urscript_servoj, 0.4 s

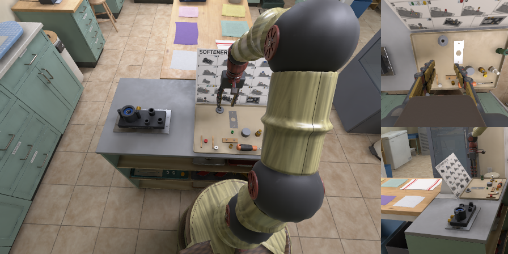R joints 21 7 27 100 1 46 0, 514 -176 165, 0 1 -100, -36 -93 -1, 54. Torso joints 266. Camera 41 168 862, 49 -17 -86, -32 -95 0
servoj([0.3584, 0.1231, 0.4637, 1.7516, 0.0174, 0.8056, -0.0011])
rq_move(150)
set_torso([0.266])

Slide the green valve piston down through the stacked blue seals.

servoj([0.5874, 0.1723, 0.4600, 1.6994, -0.0009, 0.8120, -0.2178])
